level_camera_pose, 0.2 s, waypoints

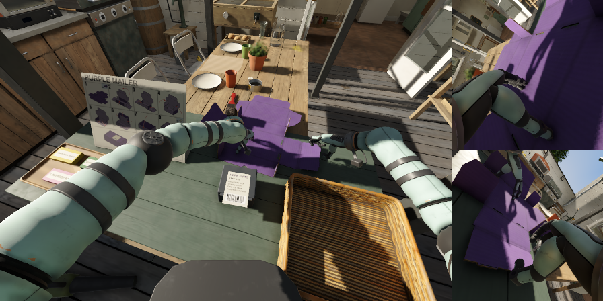R 360 526 428, -14 98 15, -68 -20 71, 26, tips 16 14 90, 13 67 91, 5 36 63. L 81 566 492, -9 99 12, -67 2 -74, 81, tips 13 11 103, 17 -89 104, 4 -89 105. Base. Head 0 45. Camera 579, 0 78 63, 100 0 0
R590631357486598515432480571026t500500500i500500500m500500500 L520642373491599512433502426081t500500500i500500500m500500500 B500500500 E500500

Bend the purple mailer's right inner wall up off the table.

R592639356486598515432479570027t497498501m500501500 L520644372489599509433500426081t503499500i501499500m502495501 E501500
